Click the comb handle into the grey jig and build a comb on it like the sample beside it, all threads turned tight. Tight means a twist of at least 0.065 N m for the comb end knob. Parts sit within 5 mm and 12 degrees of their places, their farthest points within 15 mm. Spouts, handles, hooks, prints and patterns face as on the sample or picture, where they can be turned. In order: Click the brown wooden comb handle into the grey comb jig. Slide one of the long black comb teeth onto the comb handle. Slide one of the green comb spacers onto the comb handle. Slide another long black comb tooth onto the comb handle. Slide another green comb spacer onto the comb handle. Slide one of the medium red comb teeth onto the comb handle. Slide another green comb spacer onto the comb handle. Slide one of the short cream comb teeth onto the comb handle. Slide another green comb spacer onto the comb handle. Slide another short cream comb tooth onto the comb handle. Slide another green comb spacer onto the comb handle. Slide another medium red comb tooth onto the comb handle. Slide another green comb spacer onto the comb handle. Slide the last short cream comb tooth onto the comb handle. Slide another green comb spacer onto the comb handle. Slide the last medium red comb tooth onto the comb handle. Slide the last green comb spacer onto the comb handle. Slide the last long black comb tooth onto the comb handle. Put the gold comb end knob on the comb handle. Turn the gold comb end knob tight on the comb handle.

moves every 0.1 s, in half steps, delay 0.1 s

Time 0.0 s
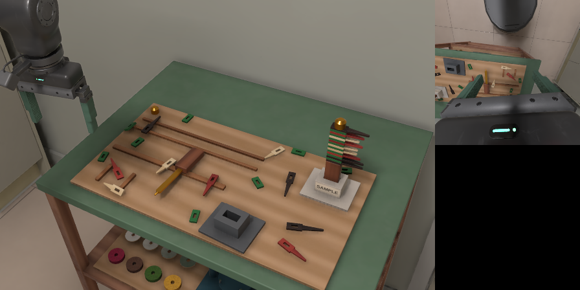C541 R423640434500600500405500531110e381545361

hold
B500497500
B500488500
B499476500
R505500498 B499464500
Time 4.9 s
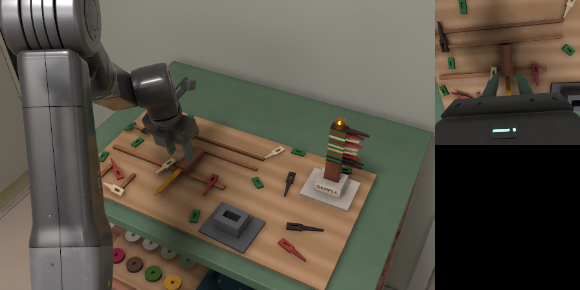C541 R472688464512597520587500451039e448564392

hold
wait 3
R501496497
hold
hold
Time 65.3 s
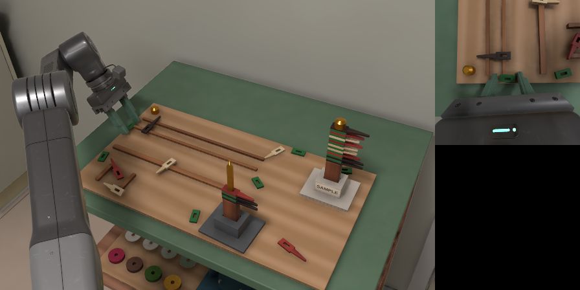C541 R436701507542588479456500410044e420624431

R501498497500500500460
R501498497500500500460
R501498497500500500460
hold
R501498497500500500466
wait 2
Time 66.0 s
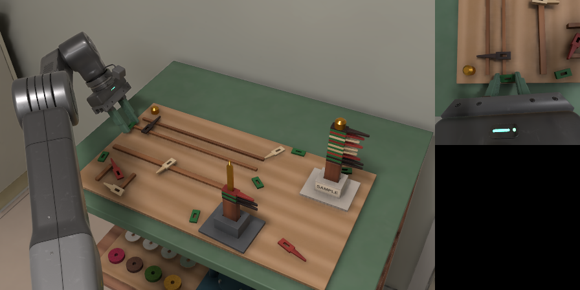C541 R436701507543588479456500410032e420624431

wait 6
R501500497
hold
hold
R506476493
R512450483501502502500
R532436459501510502500
R551440433500522500500
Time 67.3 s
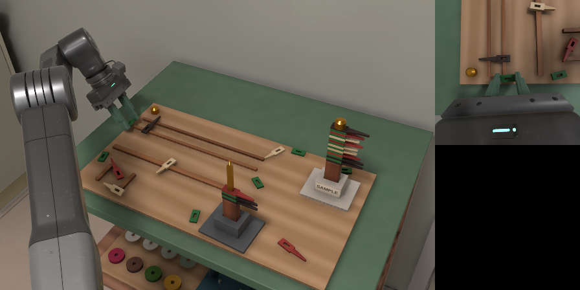C541 R438695505542588479455500411032e422614428

R562444417500538500500
R563448410500550500500
R563450410498554501500
R563450410497556499500
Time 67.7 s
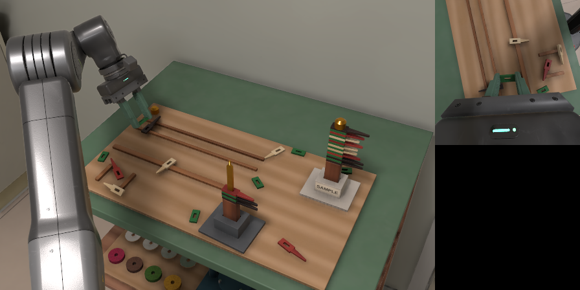C541 R451683487533589468430500428032e432593420

R563450410497558499500
R561450411500558500500
R561450411500558500500
R560448414498556501500
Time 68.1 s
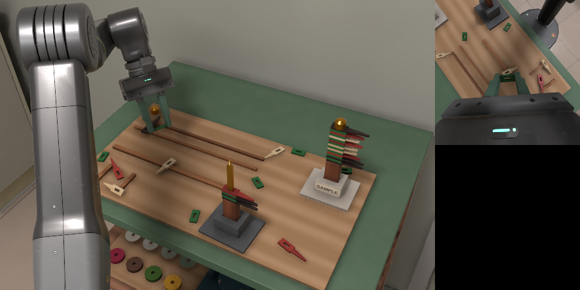C541 R464673468517588457407500464032e444578409

R561450416498556501500
R561450416500558500500
R561450416500558500500
R561450416498556501500
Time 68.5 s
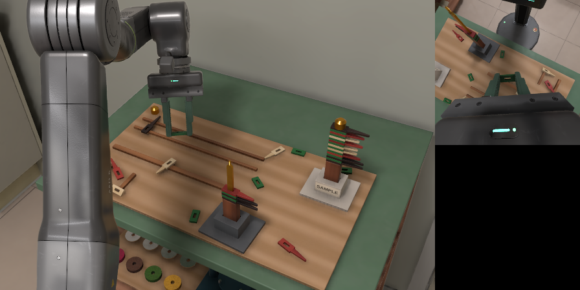C541 R477662449496588454400500508032e456567395

R559452416498554501500
R558454419499552498500
R560462423499540498500
R555474427498526501500
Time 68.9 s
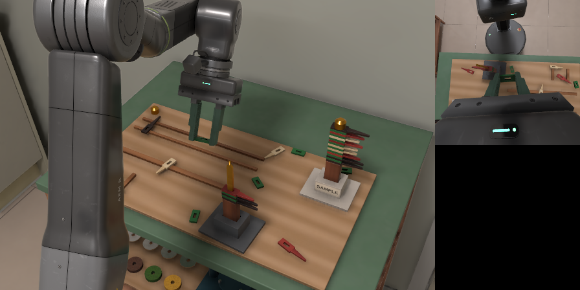C541 R491652431478588459411500546032e464558380

R543494444498514501500
R530512460
R515512480
hold
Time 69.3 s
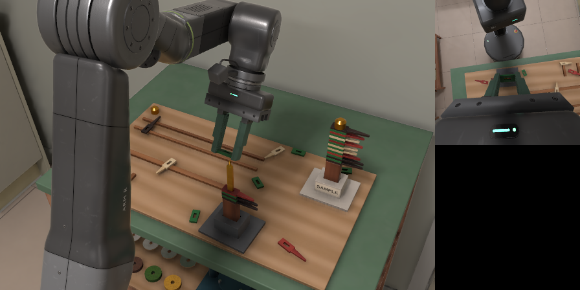C541 R499652420474588460416500554032e468557376

hold
hold
R498498496
R498500496
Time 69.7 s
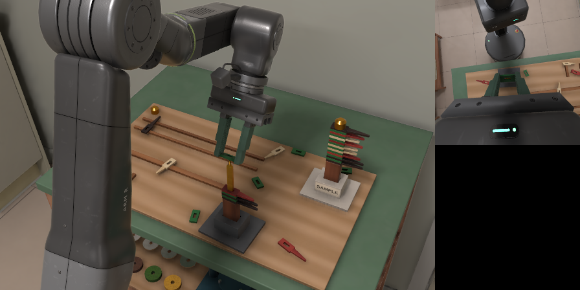C541 R500652420474588460416500554032e467557376

hold
R497504499
R497506499
R499508498
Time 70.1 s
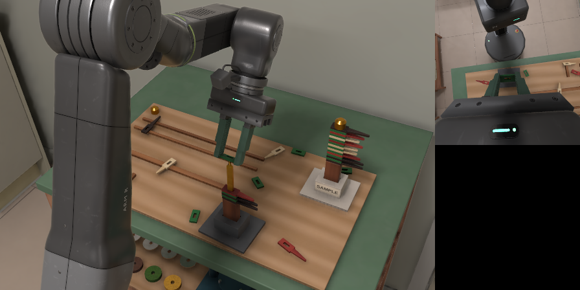C541 R499653420474588460416500554032e468557376

R499508498
R499510498
R499514498
R500500500
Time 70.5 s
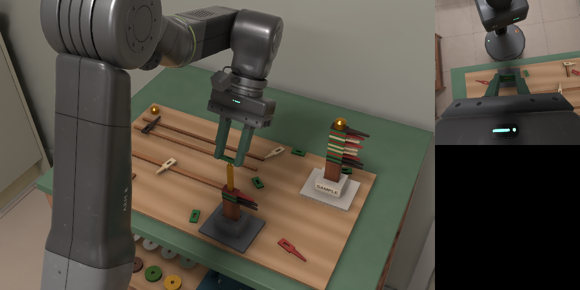C541 R499653420474588460416500554032e468557377

R499498498
hold
hold
hold
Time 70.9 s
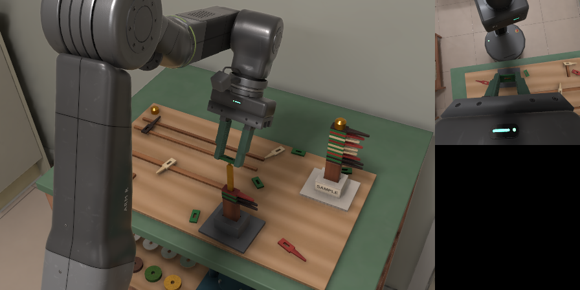C541 R499653420474588460416500554032e468557377

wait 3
R499496498
R499498498
R499502498
R499508498
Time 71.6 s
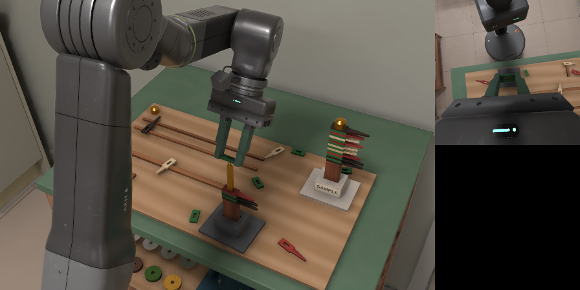C541 R500653420474588460416500554032e468557377

R499510498
R497512499
R499500498
hold
